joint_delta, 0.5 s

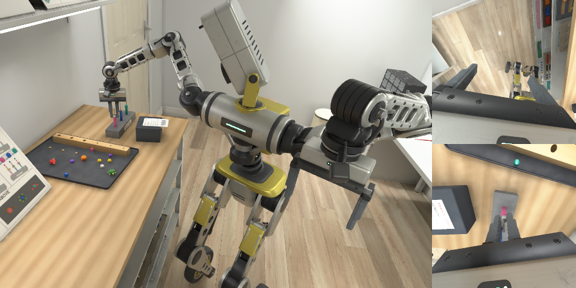R joints 44 134 -83 95 -59 62 84, 90 -646 104, 0 0 -100, 78 -63 0, 14. L joints -15 133 35 86 132 -104 21, 384 348 374, 0 0 -100, 0 -100 0, 110. Torso joints 348. Base. Camera 859 404 742, -72 -46 -52, -58 81 10

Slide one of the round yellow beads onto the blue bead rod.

R496509513500506512498514 L500500500500500500500500 B500500500
